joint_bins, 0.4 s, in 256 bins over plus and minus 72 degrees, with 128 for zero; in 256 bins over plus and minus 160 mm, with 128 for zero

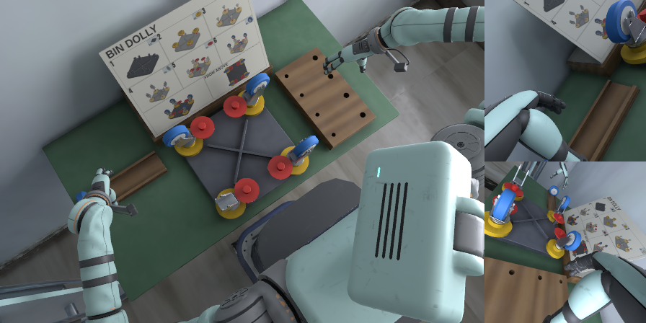R joints 67 99 -89 118 126 -32 -35, 382 -327 188, 0 0 -100, 58 82 0, 81, tips 13 -11 103, 21 89 104, 6 89 105. L joints 13 60 -13 103 75 -68 27, 470 373 129, 1 -1 -100, -97 25 -1, 81, tips 13 11 103, 20 -89 104, 6 -90 105. Torso joints 322. Base. Camera 125 196 1089, 22 -15 -96, -57 -82 0

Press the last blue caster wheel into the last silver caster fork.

128 128 128 128 128 128 128 254 128 128 128 128 128 128 128 128 128 134 125 129 98 126 136 122 255 128 128 128 128 128 128 128 128 128 128 128 128 128
